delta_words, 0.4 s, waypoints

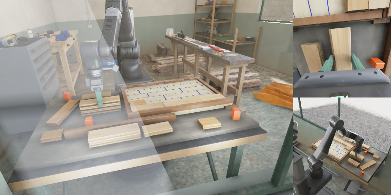R -226 368 752, 0 100 0, 22 0 -98, 55. Base. Camera 1226, -2 43 90, 100 5 0

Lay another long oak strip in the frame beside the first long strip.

R right 29 up 22 away 4 tipaway 0 close 10 B500500500
